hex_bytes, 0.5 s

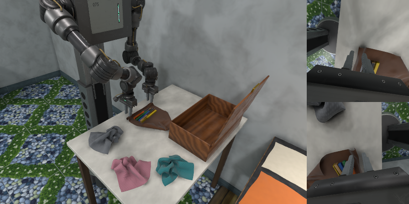R -131 779 991, -3 100 -3, -76 0 65, 25. L 3 778 1148, 0 100 0, 76 0 -65, 24. Base. Camera 822, 2 57 82, 100 -4 0

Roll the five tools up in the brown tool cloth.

7FF807808800800800C578067FC809800800800C71800800800
